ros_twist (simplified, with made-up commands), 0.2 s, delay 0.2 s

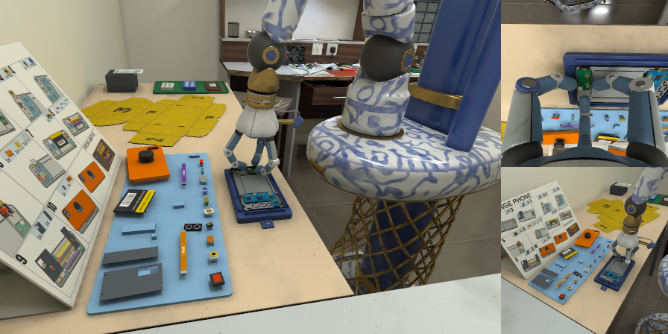R 371 -3 26, 6 -2 -100, 63 78 2, 26, tips 0 -21 133, 18 11 133, -18 11 132. Base. Camera 616 563 360, -35 -81 -47, -93 37 5

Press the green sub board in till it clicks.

twist: {linear: {x: -0.011, y: -0.004, z: 0.004}, angular: {x: 0.05, y: 0.07, z: 0.00}}
gripper: {position: 0.013}
thumb: {thumb_x: 0.000, thumb_y: 0.008, thumb_z: 0.000}
index: {index_x: -0.013, index_y: -0.007, index_z: 0.000}
middle: {middle_x: 0.008, middle_y: -0.002, middle_z: 0.000}
cmd_vel: {linear: {x: 0.000, y: 0.000}, angular: {z: 0.00}}
